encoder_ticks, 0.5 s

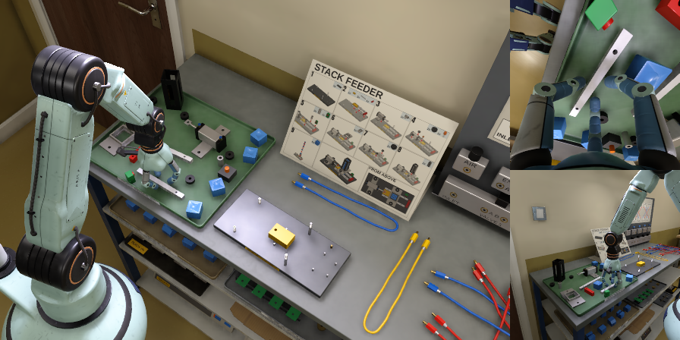R joints -14 22 127 -3 26 16, 364 93 928, 0 0 -100, 100 1 0, 34, tips 0 -25 146, 22 12 147, -22 12 146. Torso joints 310. Base. Camera -181 -621 2104, 49 35 -80, 57 -82 -1
1890,2299,3496,2017,2341,2229,34,0,-25,146,22,12,147,-22,12,146,310,0,0,2048

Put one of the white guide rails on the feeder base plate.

1889,2312,3498,2015,2325,2232,27,0,-20,146,17,10,147,-18,10,146,310,0,0,2048
